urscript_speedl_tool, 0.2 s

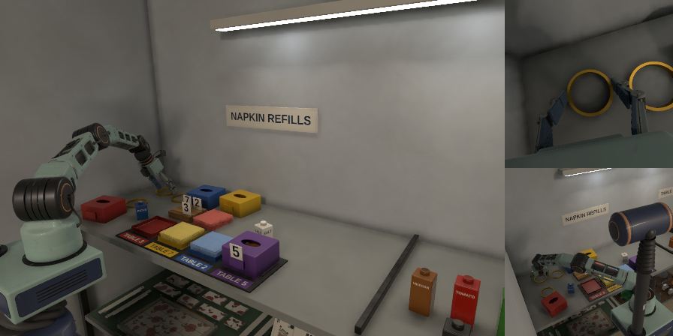R -437 540 1626, 29 88 38, 80 0 -60, 98. Base. Camera 562, -1 27 96, 100 3 0

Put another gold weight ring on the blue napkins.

speedl(in_tool([0.007, 0.075, -0.094, 0.00, 0.00, 0.00]), a=5)
rq_move(79)
set_base([0.000, 0.000, 0.00])
